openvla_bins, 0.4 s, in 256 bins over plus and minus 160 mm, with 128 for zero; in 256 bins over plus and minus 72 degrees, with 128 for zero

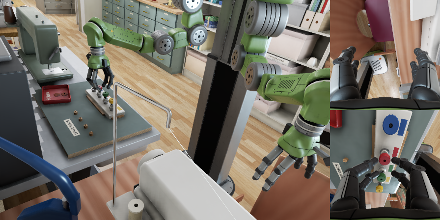R -291 -108 1114, -1 90 44, 67 -32 67, 29, tips 19 -22 147, 18 22 147, -18 23 146, -18 -22 147. L 313 172 643, -12 85 52, -92 11 -38, 126, tips 18 74 147, 18 -74 147, -18 -74 147, -18 74 147. Base. Camera 625, 12 -85 -52

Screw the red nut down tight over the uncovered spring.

131 123 138 138 58 85 58 128 128 128 128 128 128 128 128 128 128 128 128 128 128 128 128 128 128 255 128 128 128 128 128 128 128 128 128 128 128 128 128 128 128
